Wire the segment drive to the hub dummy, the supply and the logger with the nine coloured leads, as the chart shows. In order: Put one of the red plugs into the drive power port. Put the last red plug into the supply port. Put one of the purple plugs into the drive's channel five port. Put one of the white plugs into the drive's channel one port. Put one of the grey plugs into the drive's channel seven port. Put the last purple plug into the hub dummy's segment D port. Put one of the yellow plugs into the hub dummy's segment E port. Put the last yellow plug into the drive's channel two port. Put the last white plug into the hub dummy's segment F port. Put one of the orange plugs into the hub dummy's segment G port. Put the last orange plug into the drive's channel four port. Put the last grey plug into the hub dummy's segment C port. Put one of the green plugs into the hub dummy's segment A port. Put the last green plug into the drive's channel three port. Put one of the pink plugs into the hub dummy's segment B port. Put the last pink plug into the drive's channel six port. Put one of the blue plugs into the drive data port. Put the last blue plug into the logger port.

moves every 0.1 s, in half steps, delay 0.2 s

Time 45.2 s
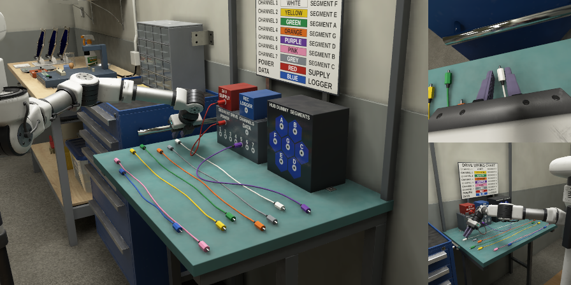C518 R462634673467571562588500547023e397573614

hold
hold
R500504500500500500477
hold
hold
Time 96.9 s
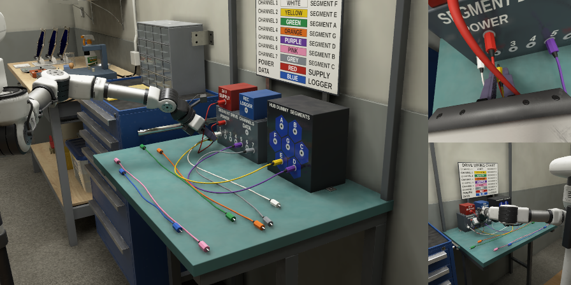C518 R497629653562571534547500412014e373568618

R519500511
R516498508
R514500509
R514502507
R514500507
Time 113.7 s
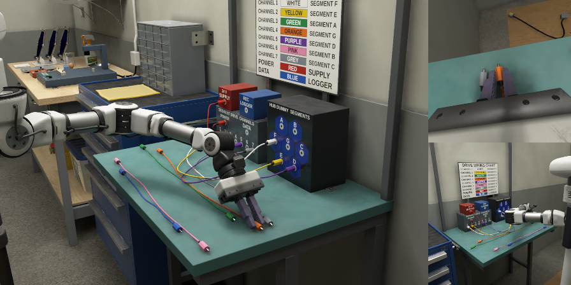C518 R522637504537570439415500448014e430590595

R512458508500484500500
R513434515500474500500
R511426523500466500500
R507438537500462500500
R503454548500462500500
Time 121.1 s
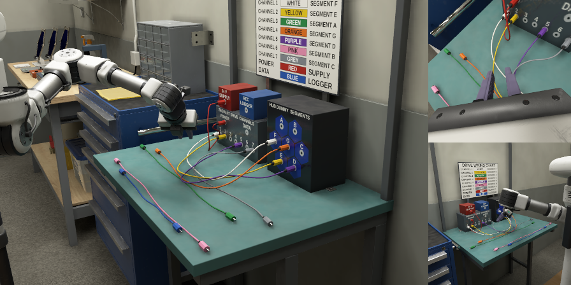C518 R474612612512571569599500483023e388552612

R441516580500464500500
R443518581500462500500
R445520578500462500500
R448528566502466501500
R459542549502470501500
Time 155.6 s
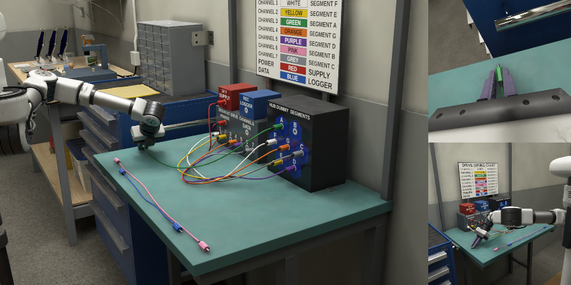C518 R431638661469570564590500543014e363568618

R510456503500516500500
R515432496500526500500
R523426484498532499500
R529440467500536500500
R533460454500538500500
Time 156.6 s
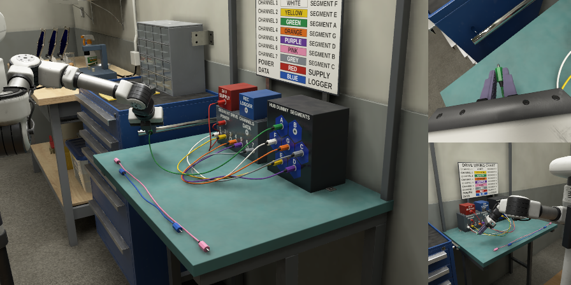C518 R444618645505571571600500492014e354555614

R541496438500540500500
R544498441500540500500
R548500447500538500500e504496500
R550502455500538500500
R551504463499538502500
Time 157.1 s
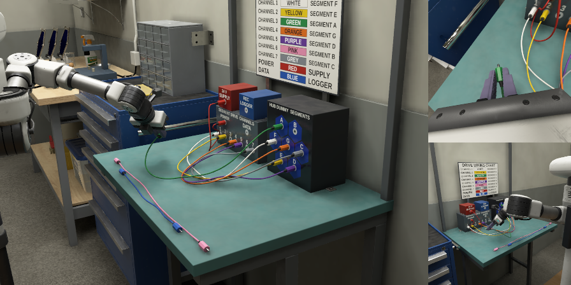C518 R455617629530570565591500458014e353554613

R555506473498540499500
R559508484498540499500
R564512500500538500500
R572516512500538500500e525518508
R582520524500538500500e536516508
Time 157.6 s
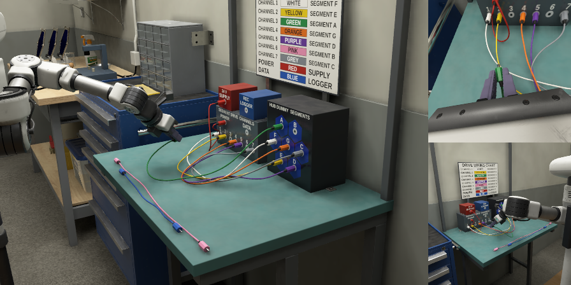C518 R469619623548571551573500431014e355556614

R591518533500536500500e544518510
R595516542498528499500e565520509
R595514548499518497500e573520506
R579518556501508498500
R557522561
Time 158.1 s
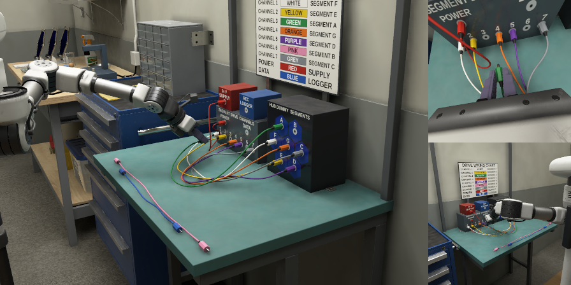C518 R492624631561571534549500413014e366560617

R527524555
R505520545
R496512527
hold
hold
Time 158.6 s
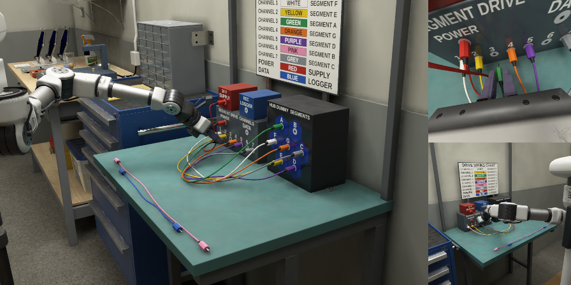C518 R502629644562571533547500412014e378566617

hold
R510500507
R523500511501500498500
R525500512
R520500510
R514498509
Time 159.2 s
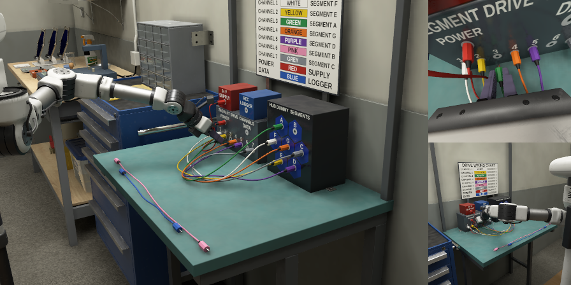C518 R505629646563570534547500412014e381568617

R514500507
R514500507
R514500509
R515500510501500498500
R519500511
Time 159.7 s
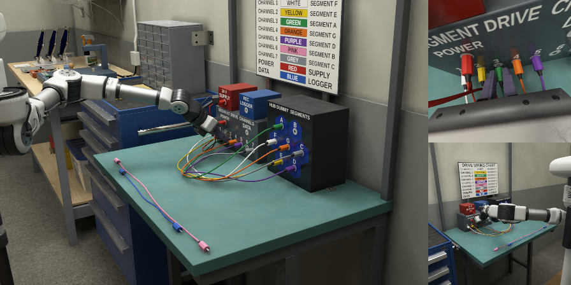C518 R508629648563570534547500412014e384568617

hold
hold
hold
R505498503
R500498500
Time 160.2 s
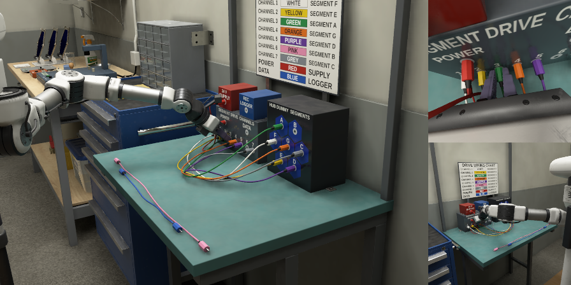C518 R509629649562571533547500412014e385569617

R498498499
hold
hold
R498498499500500500510
R498498499500500500509
hold
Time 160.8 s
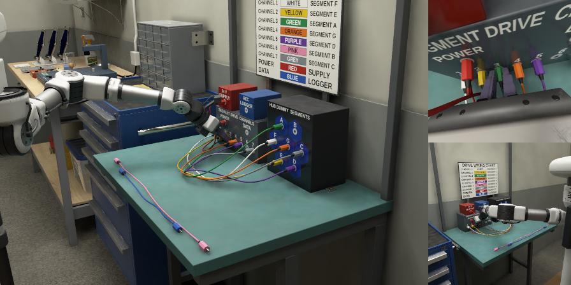C518 R509629649563570534547500412014e385569617

hold
R489498495
R471496486
R447492472e447478503
R422490460499500502500e424466501
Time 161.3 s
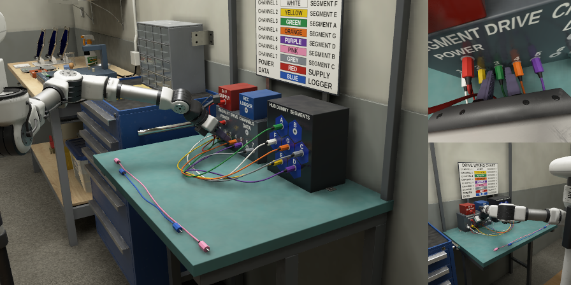C518 R507629647563570534547500412023e382568617

R409488449
R410486443499502502500
R425480430499510502500
R447468417499518502500
R471462404499526502500e459460484
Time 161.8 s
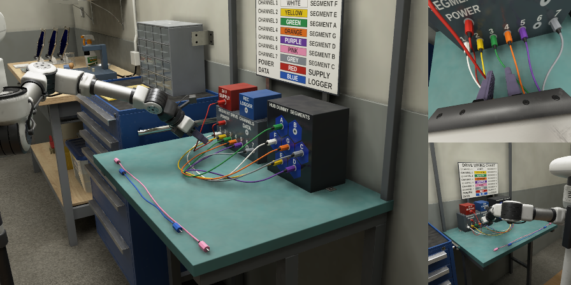C518 R487625635563570533546500411023e365562617

R491464395499530502500e480460486
R502472390500534500500e496468489
R508482386500536500500e505478494
R511488385497534501500e512506503
R514492384497534501500e517528511
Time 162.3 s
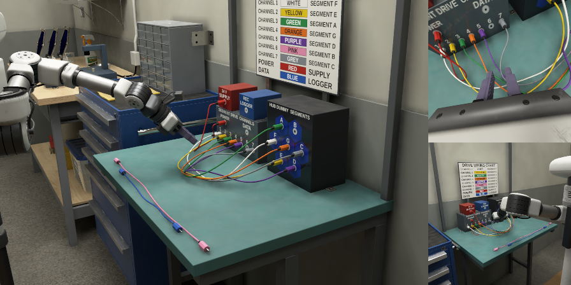C518 R482616609569571517523501403023e355553613

R514494384500534500500
R513498386500534500500
R513498386500534500500
R513500386500534500500
R513500386500534500500e555496502
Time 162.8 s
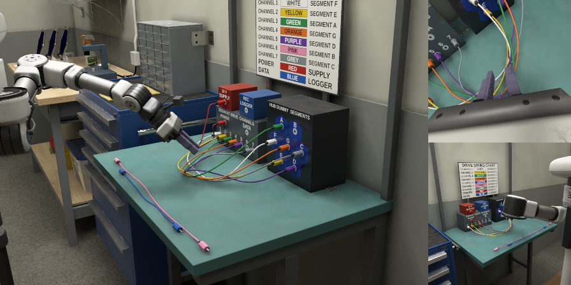C518 R485615576570571492489500401023e363556615

R513500386498532499500e563496497
R513502386498532499500
R515502387499532502500
R515502387500534500500
R512502388500534500500
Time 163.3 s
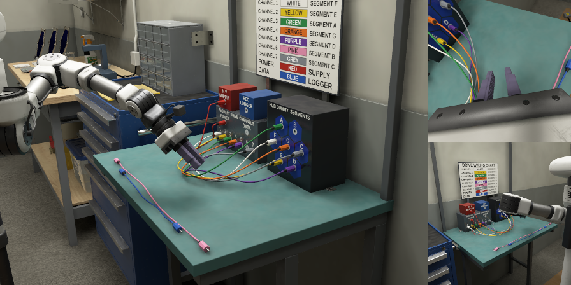C518 R488615548566571474463500407023e376555615

R510504387500532500500e585504481
R510504387500532500500e584502478
R509508389498534499500e585508472
R508510391498534499500e584514469
R507510390500532500500e586518464
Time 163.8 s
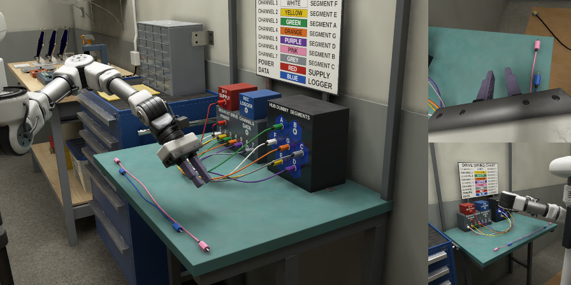C518 R492616515553571453434500425023e402557610

R505512389500532500500e587522458
R497524401500532500500
R487538421500528500500
R481544448500520500500
R478542472500514500500
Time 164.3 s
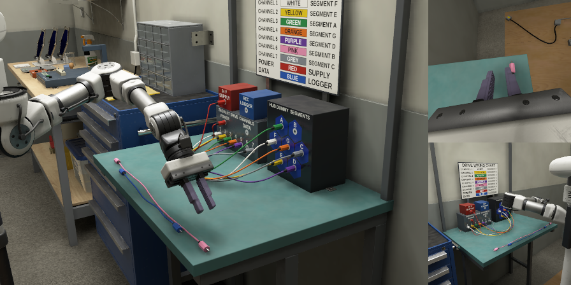C518 R492622489537571440415500447023e423563599

R483530489
R491514496
hold
R500500500
hold
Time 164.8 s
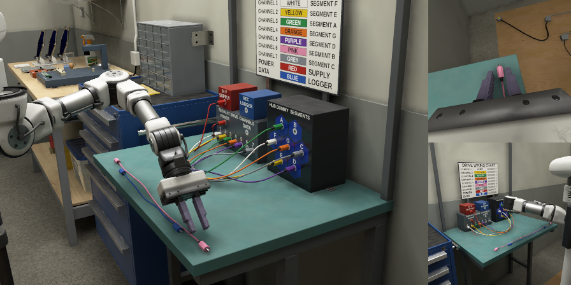C518 R488628485534571438412500452023e426567598

R504506497500502500500
R508516488
R510528485
R510536489
R505536494
R504528497
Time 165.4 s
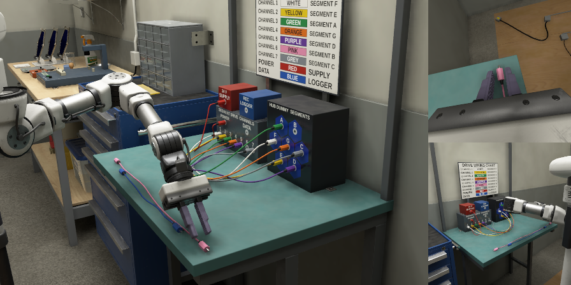C518 R490632483533571438412500453023e428569597

R502516501
hold
R500504500500500500500
hold
R500504500500500500477
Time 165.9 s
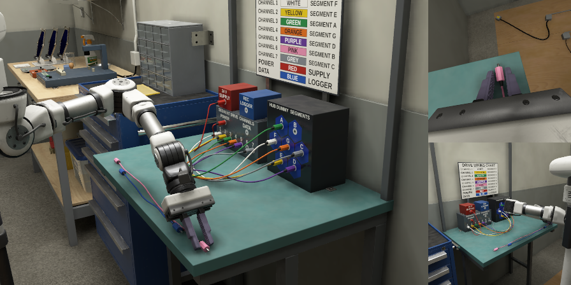C518 R490637482533571438412500453023e430573596

hold
hold
hold
hold
hold
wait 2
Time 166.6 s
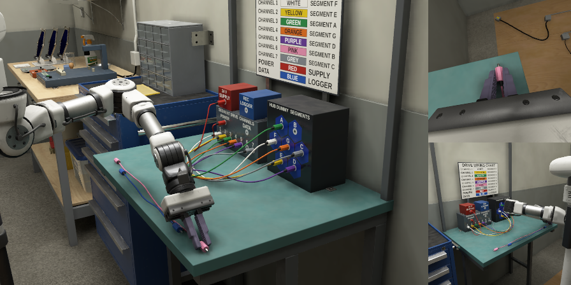C518 R490637482533570437412500453014e430573596

R512482508500492500500
R523460513500486500500
R533436523500478500500
R541426535500470500500
R541432549500464500500
R539446557501462498500
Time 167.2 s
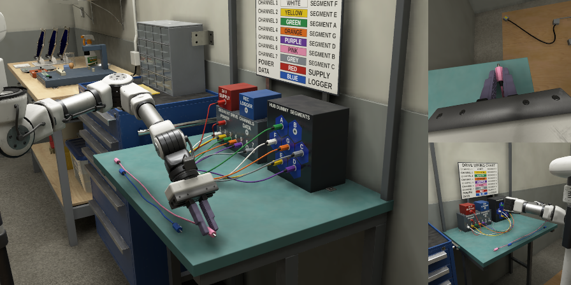C518 R496628486540571442418499443014e428569596

R538456563501462498500e474462512
R536460564500462500500e478468509
R534464568500462500500e478476509
R534466568500462500500
R533470569500462500500
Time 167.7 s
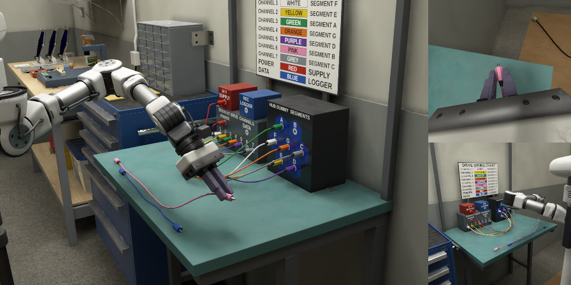C518 R507614503559571461445500416014e421558600

R533470569500462500500
R533472569500462500500
R533472569500462500500
R535472570501464498500
R535472570501464498500e497474492
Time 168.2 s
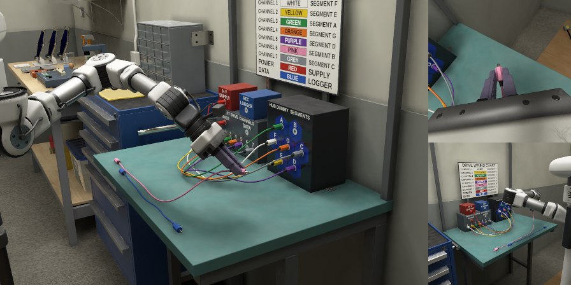C518 R515607520568571481474499403014e418555601

R535474570500462500500e504486491
R537476571500462500500e513512495
R539480572500462500500e519516493
R542480574500462500500
R549482573502462501500
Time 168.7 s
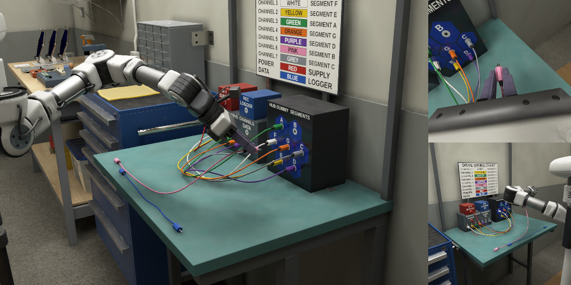C518 R524600539571571505508499400014e418552599

R554488573502464501500
R561500567500468500500
R562508561501472498500
R552510545501480498500
R536508531501486498500
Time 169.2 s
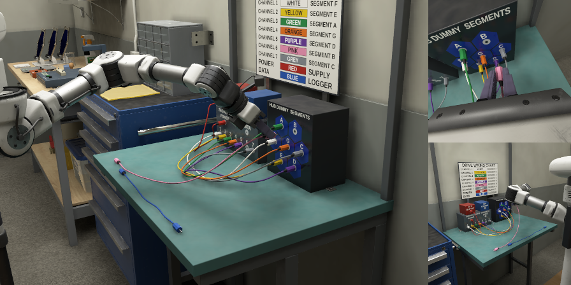C518 R538597558565571527539500408014e425553594

R519504516
R506502505500498500500
hold
hold
hold
hold
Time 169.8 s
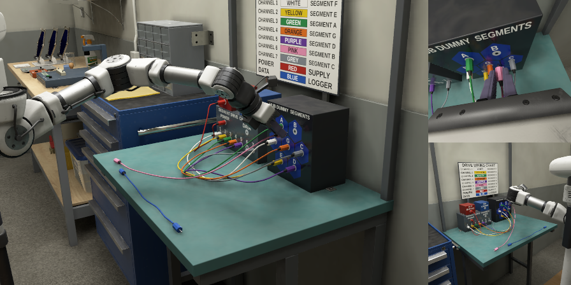C518 R545599564562571533547500412014e431555590

R502500501
R511500505501498498500
R520500510501496498500
R523498513501496498500
R520498510
R516500508
R514500509
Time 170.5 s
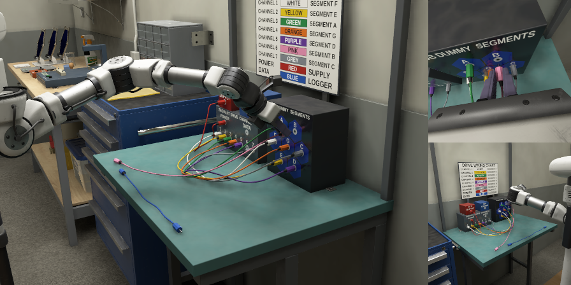C518 R549599566562570535549500413014e433556589

R512500508
R514498509
R517498510
R519498511
hold
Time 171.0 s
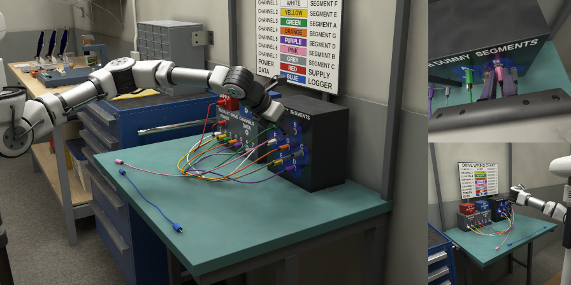C518 R552599567562571535549500413014e435557587

hold
hold
R504498502
R500498500
R498498499
hold
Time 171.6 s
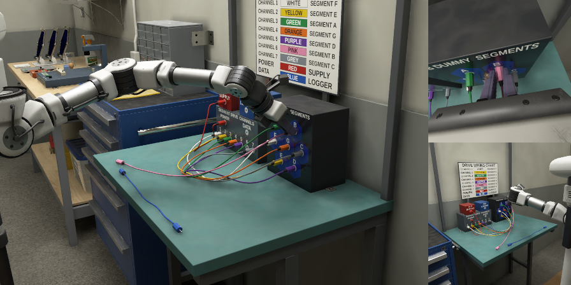C518 R553599567562570535549500413014e435557587

hold
R498498499500500500510
R498498499500500500509
hold
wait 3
R493492497
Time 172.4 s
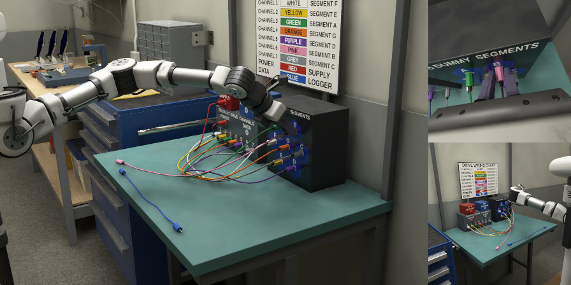C518 R552599567562570535549500413023e435557587

R477480489
R451468487500494500500
R421464493499482502500
R403474507499472502500e461474526
R401488521499466502500e466494528
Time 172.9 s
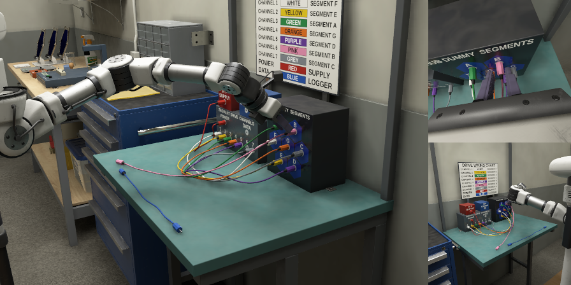C518 R545594565561570537552500414023e430552590

R407500533499462502500e470498525
R410508539499460502500
R412514544499460502500
R413518547499460502500
R414520549500460500500
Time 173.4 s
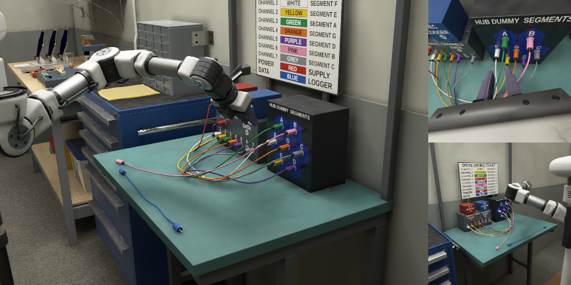C518 R520592572546571554576499435023e421549597

R414520549502460501500
R416522550499460502500e465488517
R416522550499460502500e464486516
R415522552499460502500
R415524552499460502500
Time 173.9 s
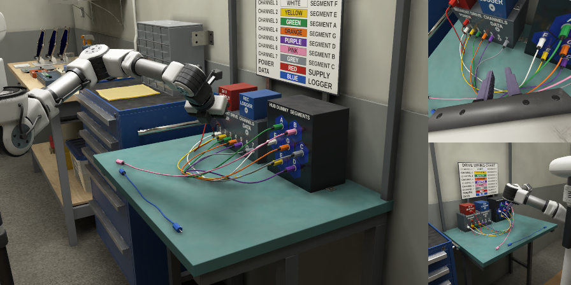C518 R498597585525571566594499465023e411547602

R416524550499460502500
R417524551500460500500
R417524551500462500500
R418524551499462502500e455494514
R417524549499460502500e455488510
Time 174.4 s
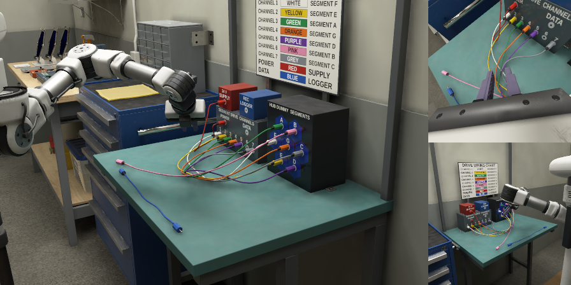C518 R477602597503571570600499497023e402549607

R417524549502460501500e454474502
R417526549500462500500e454480504
R417526547500462500500
R417528547500462500500
R418530545499462502500
